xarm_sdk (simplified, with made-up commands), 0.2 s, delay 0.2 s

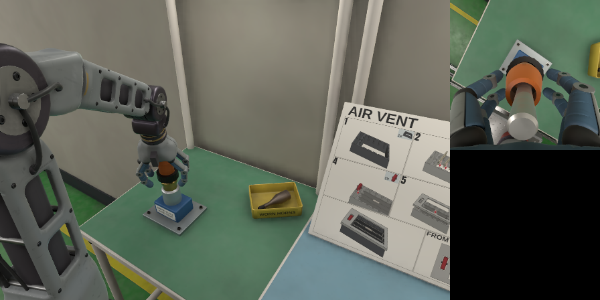R 694 171 152, 18 13 -98, 57 -82 0, 72, tips 18 -44 146, 18 44 147, -18 40 146, -18 -41 147. Camera 241 -374 684, 66 50 -55, 57 -82 -6
arm.set_servo_cartesian([693.6, 170.6, 152.1, -179.8, -12.6, 34.6])
arm.set_gripper_position(485)
arm.move_thumb(18.2, -44.0, 146.4)
arm.move_index(18.4, 43.9, 146.7)
arm.move_middle(-18.4, 40.3, 146.4)
arm.move_ring(-18.4, -40.7, 146.5)

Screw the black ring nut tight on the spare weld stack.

arm.set_servo_cartesian([705.2, 164.5, 152.0, -179.9, -12.1, 77.9])
arm.set_gripper_position(455)
arm.move_thumb(18.2, -41.6, 146.3)
arm.move_index(18.4, 42.6, 146.6)
arm.move_middle(-18.4, 41.0, 146.5)
arm.move_ring(-18.4, -41.3, 146.6)
